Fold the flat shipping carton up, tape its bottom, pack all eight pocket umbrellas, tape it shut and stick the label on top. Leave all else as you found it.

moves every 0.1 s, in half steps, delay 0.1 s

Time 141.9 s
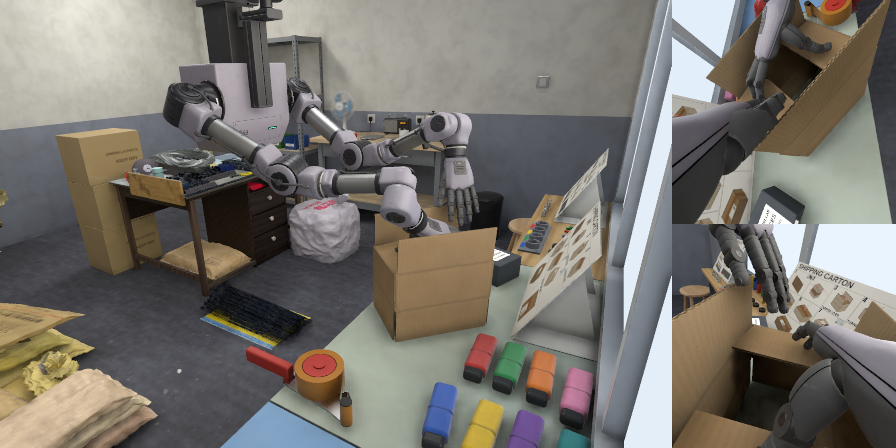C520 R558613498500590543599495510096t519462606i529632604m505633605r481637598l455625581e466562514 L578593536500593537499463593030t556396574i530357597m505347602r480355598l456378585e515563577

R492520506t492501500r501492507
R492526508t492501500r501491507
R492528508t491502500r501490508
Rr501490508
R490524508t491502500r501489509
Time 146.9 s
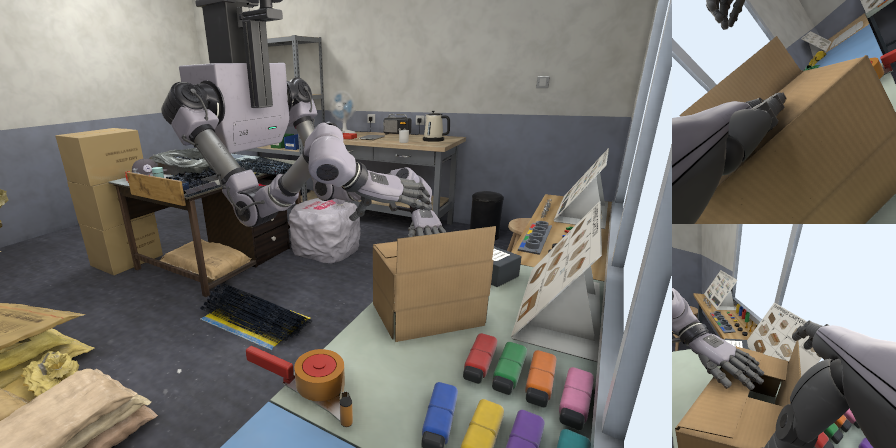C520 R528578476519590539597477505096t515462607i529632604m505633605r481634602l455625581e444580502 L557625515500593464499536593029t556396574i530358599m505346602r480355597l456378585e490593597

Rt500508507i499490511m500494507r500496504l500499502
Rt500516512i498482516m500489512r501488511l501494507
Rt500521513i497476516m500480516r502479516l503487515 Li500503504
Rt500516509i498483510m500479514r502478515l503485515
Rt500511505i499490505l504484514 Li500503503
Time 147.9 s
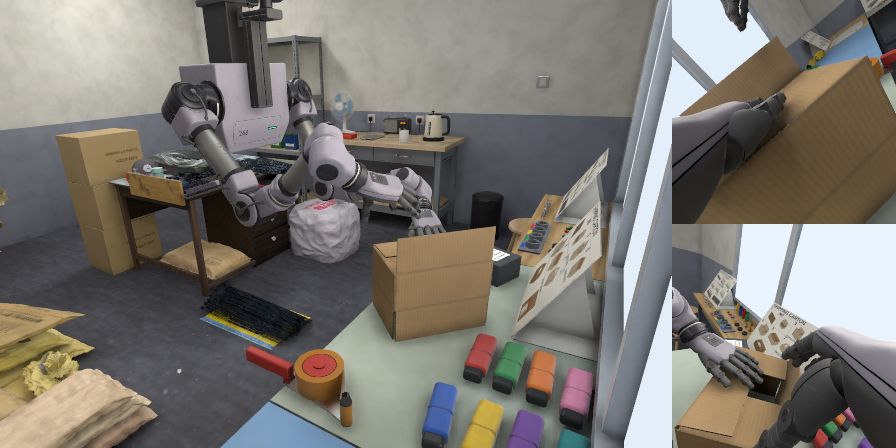C520 R528578476519591538597477506096t516488623i526605625m505606625r484605622l460602603e444580502 L556624516500593464499536593030t556396574i530358598m505346602r480355597l456378585e490593597

R476528410448512492500t499510501i499491500m500489500r501490500l502492504 L496402507494510501500
R465538395440512494500t500512501i499490500m500489500r501490500 L502400482508518500500
R454542391436512499500i499490500m500489500r501489500l501495502 L511412443516520500500i500498499
R447542395437510504500t500505499i499490500m500489500r501489500l501494502 L518436416516516500500i500497497
R435546400436508510500t500502498i499490500m500489500r501489500l502492502 L521458400515514497500
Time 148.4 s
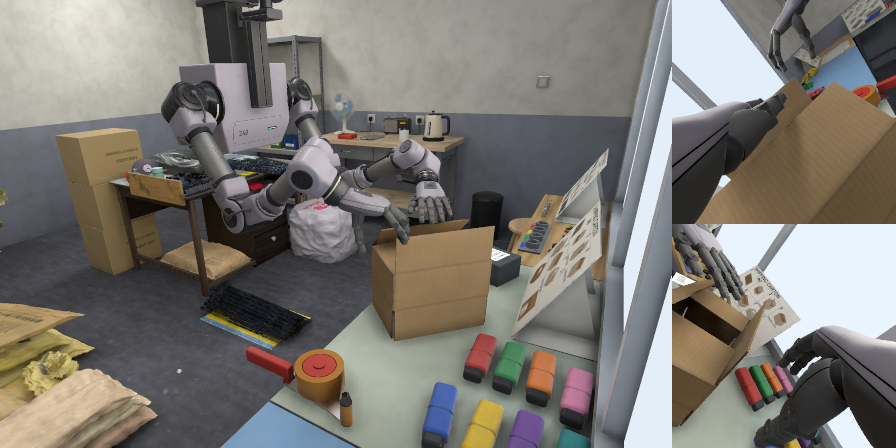C520 R519587448524596489597476508071t516504626i524589625m505590625r485589622l462592608e437584500 L557601510496594466510534593029t556396574i530358599m505346602r480355597l456378585e496588591

R427546409437508516500t500505499i500495500m500495500r500495500l502491501 L521482400513512497500i500498497
R417548415437506522500t500508500i500495500m500495500r500496500 L522500409511510498500i500497497
R412546420438504527500t500501500i500499500m500499500l501495500 L519518426507508497500i500497497
R404546428439502531500t500505500i500495500m500496500 L509530461503504497500i500498497
R400542437440498535500t500502500i500499500m500499500 L500536502500500498500i500498498
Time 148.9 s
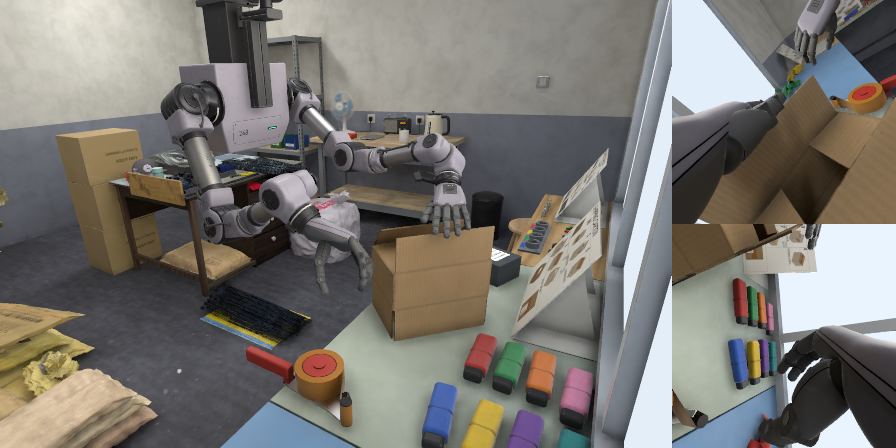C520 R498598423507578437599500510057t515509625i524581625m505581625r486580622l465581609e423591502 L562600487494597476520525595030t556396574i530357597m505346602r480355597l456378585e509563571

R397542449441496542500t500505500i500499500m500499500 L492532533
R398538455442494546500t500504500i500498500m500499500 L490522551i500499499
R403532467446490547500t500510499i500495499m500497499 L486522560i500501501
R405528476447486549500t499500500i500501500m500500499 L485526562i500501501
R413524486449484552500t500499500i500502500m500501500 L484536560500500500500
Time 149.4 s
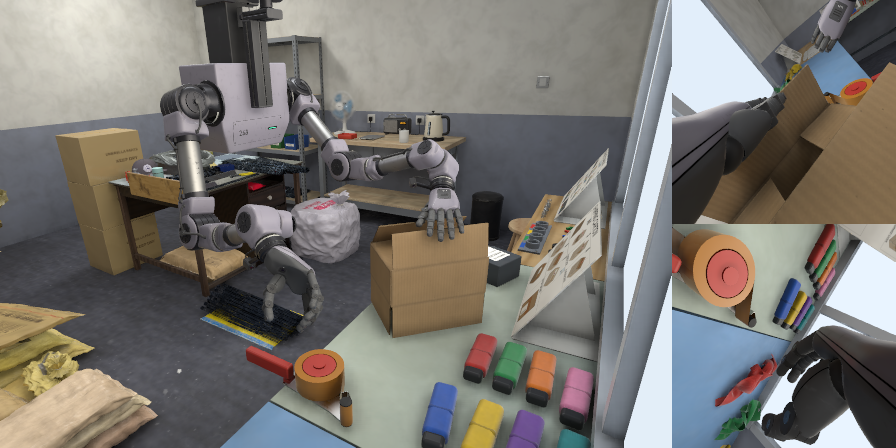C520 R471606409490535407590542507044t515518624i523576625m505578625r486580622l465580609e404598506 L560604496495597474520526594032t556396574i531353592m505346602r480355597l456378585e505572576

R419522493451482552500 L485550556500500502500i500503504
R427520503457480552500i500501500 L487564548497502503500i499505506m500503503
R435518507459476554500t500499500 L487572538493502503500i499506507
R444516511459474554500 L490572526491500502500t499500500i499506507m500502502
R450518519460472554500 L491580522494500501500t501500500i499505505m500498497
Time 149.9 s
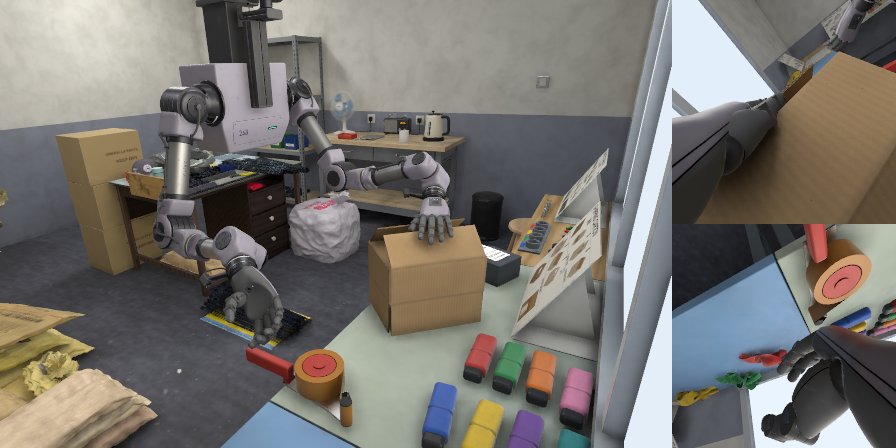C520 R452609408504491400559580495050t515515624i523579625m505579625r486580622l465580609e383599512 L557614507493594466520535592029t554396574i531355595m505349605r480355597l456378585e501583587

R456520529464470555500 L494578517494500501500i499504503
R464520531467468554500 L496568507494500501500i500502501
R469522534467464554500 L497548503496498499500i500501500
R472526539469462554500 L497528505t503501500i500501499
R475532545469460554500 L498518508504500499500i500500498m500501501r500500499
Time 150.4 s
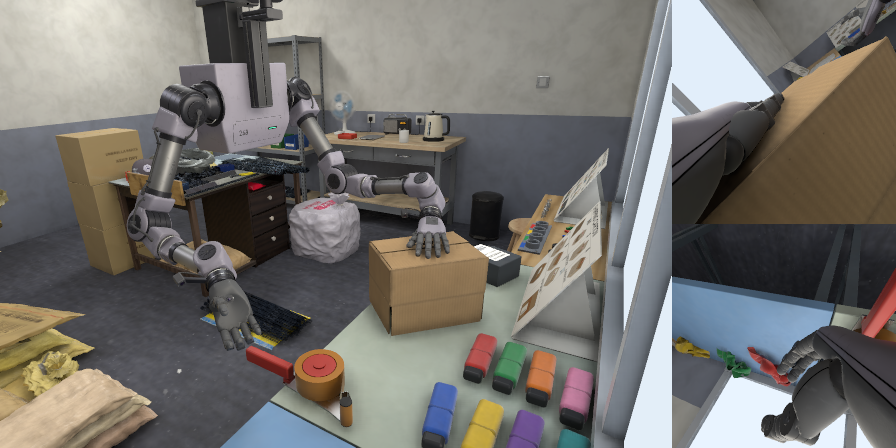C520 R444613417543472414517596478050t515514624i523579625m505579625r486580622l465580609e365596517 L556627508491590458519543588029t553395574i530356597m505346601r480354597l456378585e501586592

R476536550474458551500 Lt504502501i500500498m500501502
R470548559480454551500 L499516506i500500498r500501501
R459560568487452548500 Lt504502501i500499496m500502503
R448572574499452539500 Lt504502500i500499496
R437574578513454532500 Lt505502500i500498495m500503504r500503503
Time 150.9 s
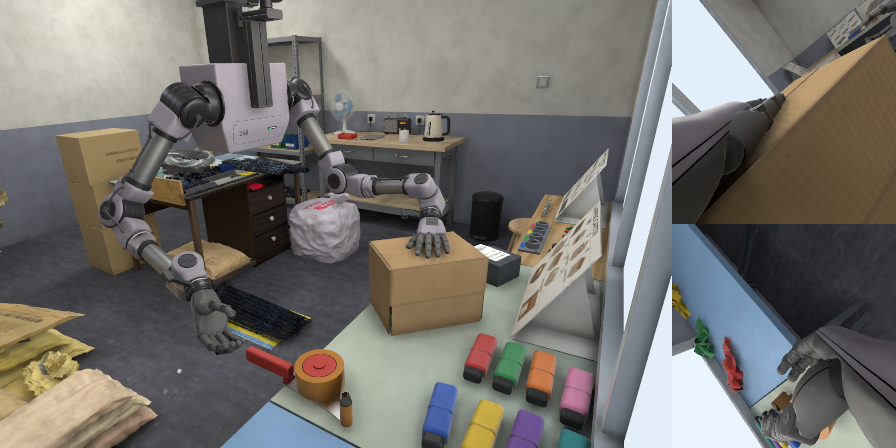C520 R438627433583488445487591460050t515514624i523579625m505579625r486580622l465580609e346586519 L556627508491590458519543588032t555396575i531354594m505344600r480354595l456377584e501586593

R428570580522454528500 Li500500498m500504504r500503504
R425564583525452526500 Li500502503l500501502
R423552584529450527500 Lt503501500i500503506r500503504l500502502
R422540586529446527500 Lm500505505r500504504
R428526580523442526500 Lt504501499i500502504l500501501
